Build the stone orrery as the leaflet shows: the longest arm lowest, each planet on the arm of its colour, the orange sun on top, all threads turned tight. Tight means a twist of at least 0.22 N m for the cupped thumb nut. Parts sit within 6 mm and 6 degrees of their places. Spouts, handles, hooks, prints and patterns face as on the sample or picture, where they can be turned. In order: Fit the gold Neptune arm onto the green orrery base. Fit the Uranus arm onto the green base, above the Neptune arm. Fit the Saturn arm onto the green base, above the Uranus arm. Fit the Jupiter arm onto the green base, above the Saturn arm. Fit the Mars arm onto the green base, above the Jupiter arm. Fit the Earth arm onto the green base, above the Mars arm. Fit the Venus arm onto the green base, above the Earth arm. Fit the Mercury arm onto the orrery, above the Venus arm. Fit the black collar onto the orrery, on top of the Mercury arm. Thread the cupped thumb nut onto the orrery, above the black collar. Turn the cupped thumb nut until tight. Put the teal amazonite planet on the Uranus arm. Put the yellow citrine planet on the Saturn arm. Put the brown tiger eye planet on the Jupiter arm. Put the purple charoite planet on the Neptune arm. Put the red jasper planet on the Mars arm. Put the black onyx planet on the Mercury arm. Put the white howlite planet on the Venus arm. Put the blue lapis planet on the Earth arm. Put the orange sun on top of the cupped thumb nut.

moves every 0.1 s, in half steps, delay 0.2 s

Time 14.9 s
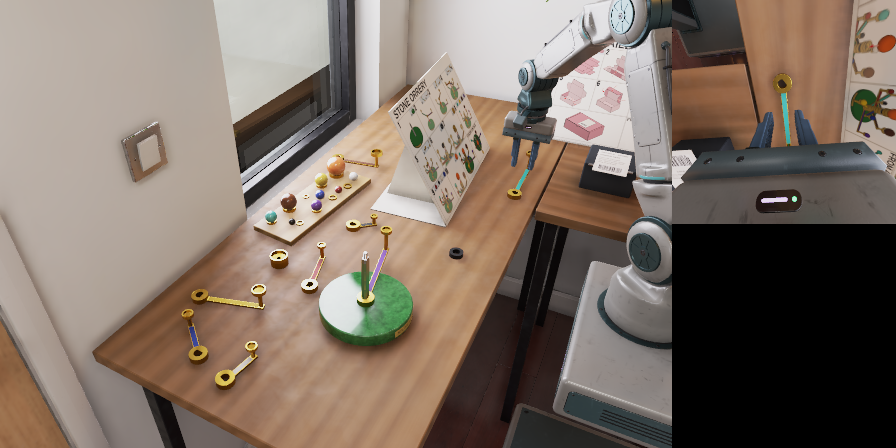C535 R606674549501600499414501551030e620563479

hold
R500510500
R497522500500498500500
R497542500500496500500
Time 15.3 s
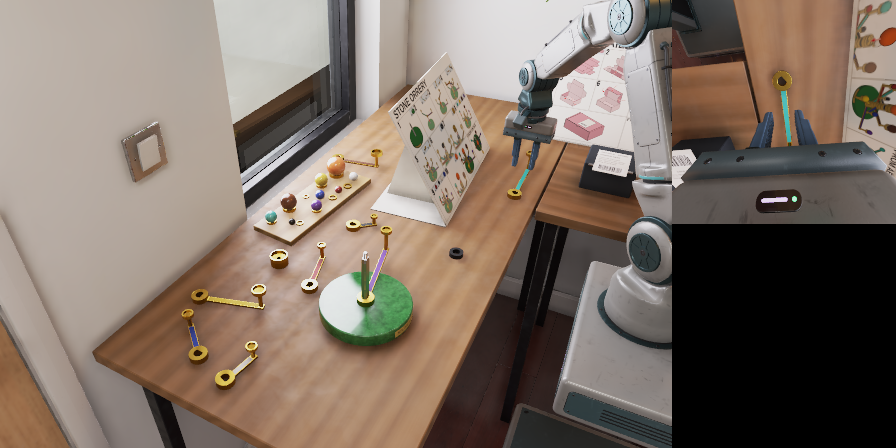C535 R606675549501600500414501551030e620564480

R497558500
R500558500500498500500
R500546500
R500530500
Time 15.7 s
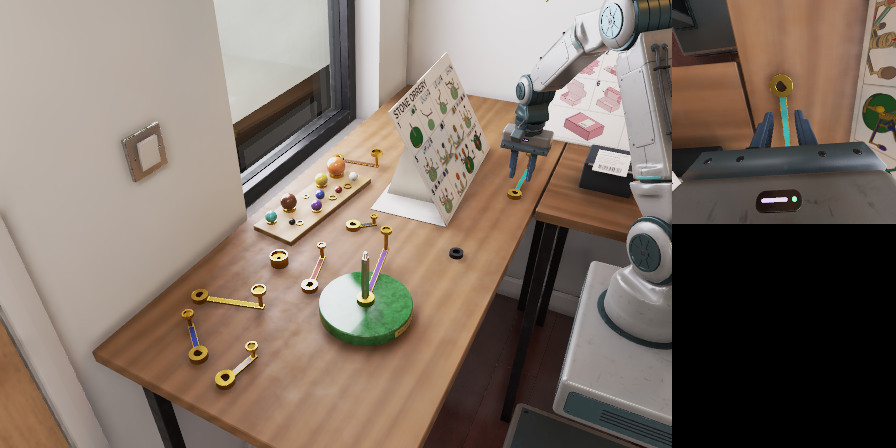C535 R606685549501600499413501549030e618567485

R500518500
R500508500
hold
hold
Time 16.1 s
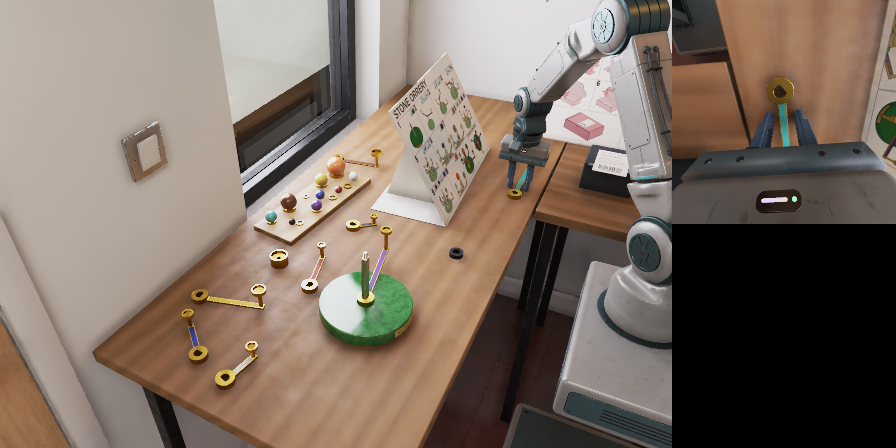C535 R606690549501600499413501549030e617569488

R500500500500500500470
hold
hold
hold
hold
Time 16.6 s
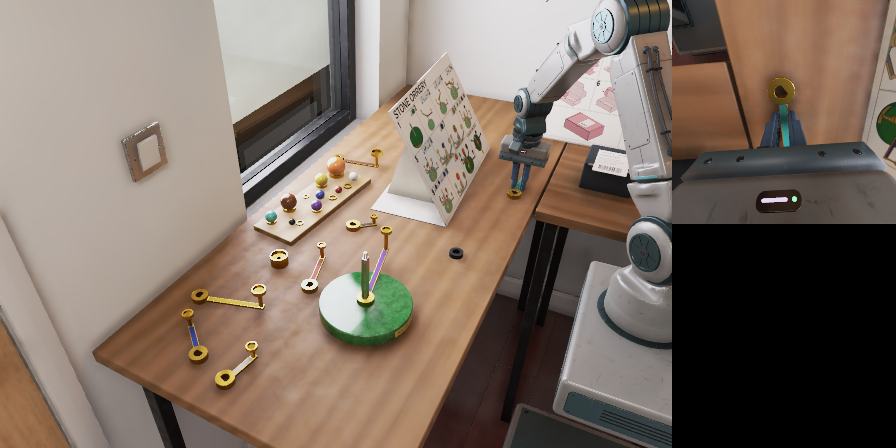C535 R606690549501600500413501549011e617569488

hold
R500486497
R499468493
R490450473501494501500
R478440449500486500500
R463438422500474500500
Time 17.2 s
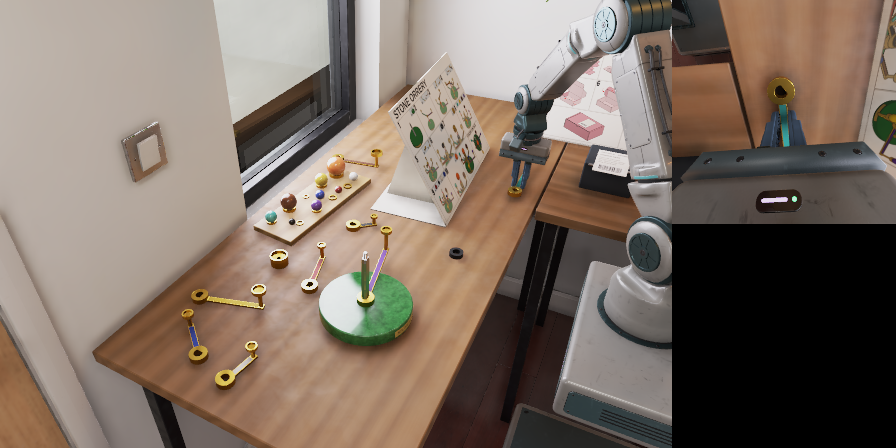C535 R606686548501600500412501548011e618566483

R447442403500464500500
R436452395499454499500
R428458395497446500500
R421466399497438500500
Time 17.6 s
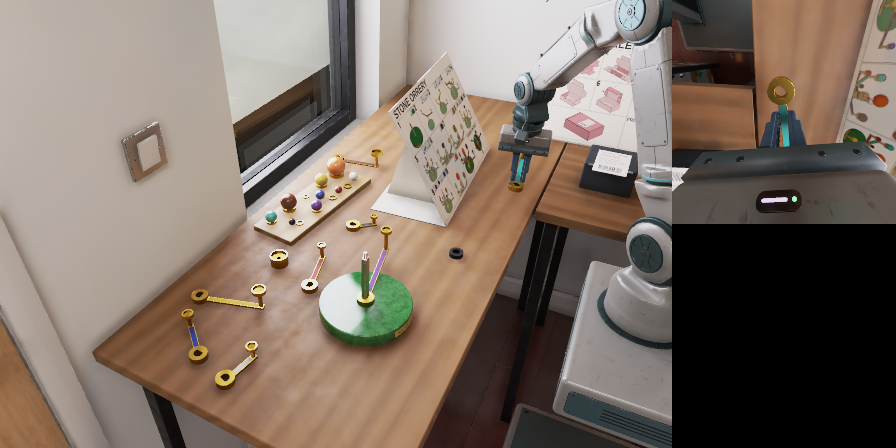C535 R597673531500600501404500528011e619556465

R419470403500434500500
R415474407500432500500
R412476410499430501500
R412478416499428501500
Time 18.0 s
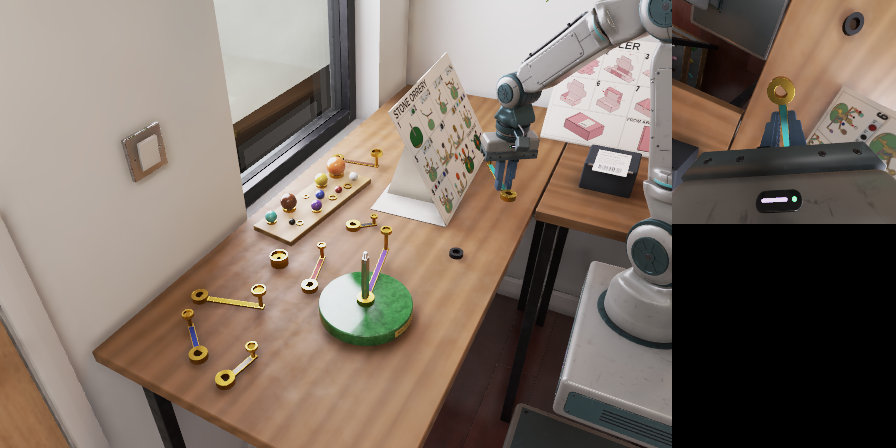C535 R580666509501600500402501482011e620552451

R409478418499426501500
R406480421500426500500
R406482424499426499500
R403482427500428500500e474508514
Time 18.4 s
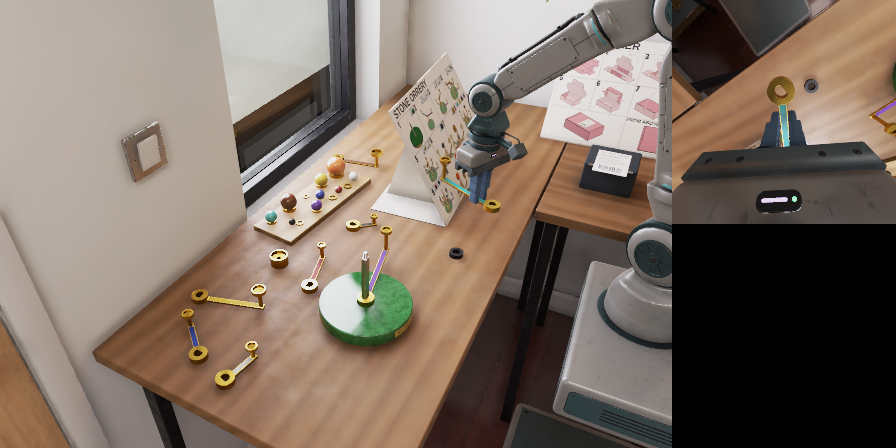C535 R561661491500600500425500434011e618552446

R402482428499428501500
R399480428499430501500
R395480427500432500500
R395482427500434500500
